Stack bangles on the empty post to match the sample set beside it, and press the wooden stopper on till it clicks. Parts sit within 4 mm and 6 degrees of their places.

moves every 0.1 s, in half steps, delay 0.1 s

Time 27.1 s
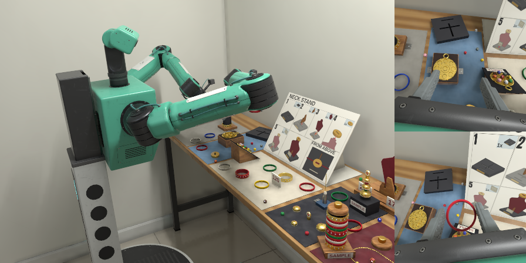C521 R551625652546574549574499433056e537574532 L513639674564574520530500405075e440573744

B505537500
B504528500
B503519500
B502510499
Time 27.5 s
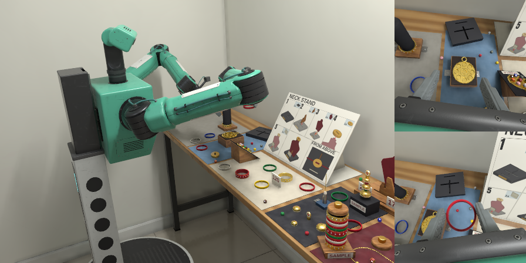C521 R547624664546574549574499432056e533574545 L509639687564574520530500405075e436573756

hold
L501498496
hold
hold
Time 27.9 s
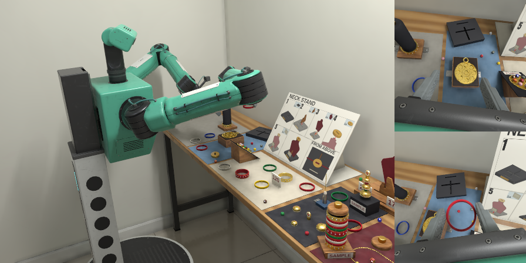C521 R547625664546574550574500432056e533574545 L509639686564574520530500405075e436573757

hold
R519498510
R542498519 L499500494
R560500528 L500508475
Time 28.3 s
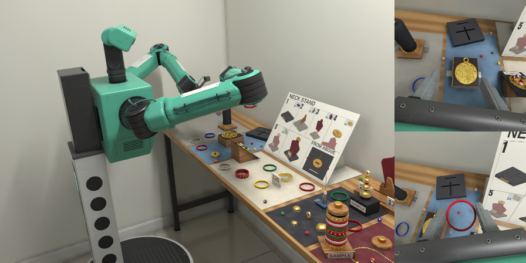C521 R551624666546574549574500432056e533574547 L509639686564574520530500405075e436573757

R570500534500498500500e508510531 L503516452
R563498530e506506532 L505524427
R546496520500500500500 L505530410
R521498509 L504532400e592516420
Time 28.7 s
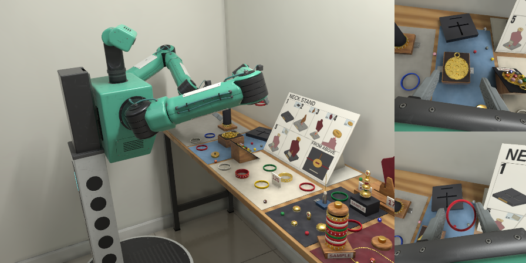C521 R564625672545575549574500433056e534576552 L510644673564575520530500405075e450575747

R507498502 L506530398e588518413
L506530398e581520408
L504532398
L504532400
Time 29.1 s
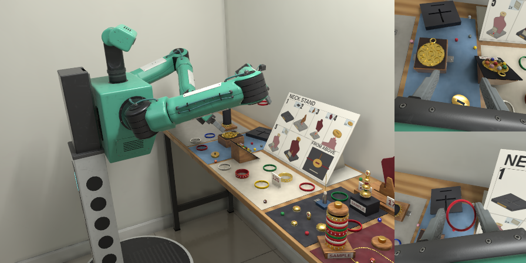C521 R565625672545574549574500433056e535576553 L512651652563575520530500405075e467579728

L505534402
L505536402e552536401
L505538404e544532401
L504542408
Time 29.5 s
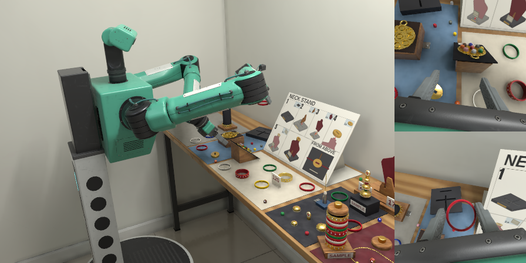C521 R565625672545574549574500433056e535576553 L513659631563575520531500405075e479586707

L504546417
L501544438
L499538463
L499522486500500498500
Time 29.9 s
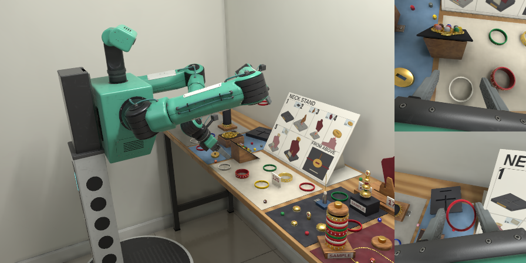C521 R566625672545574550574500433056e535576553 L514668618563575520531500405075e483594694

hold
hold
hold
hold
L498508499
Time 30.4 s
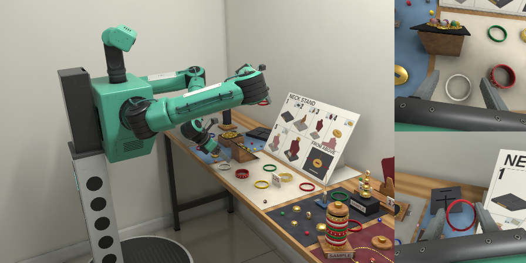C521 R565625672545574549574500433056e535576553 L514670617564574520531500405075e483595693

L495520497
L495530497
L496532499
L496530499
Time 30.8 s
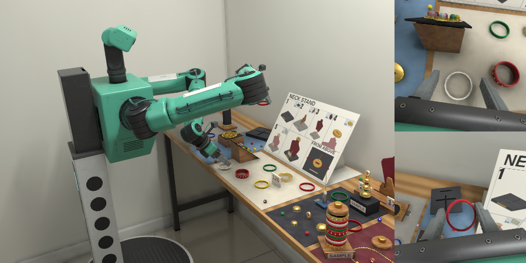C521 R565625672545574549574500433056e535576553 L514675616564574520531500405075e484599691

L498524500e502508489
L498516500e501504494
L498508500e500506500
hold
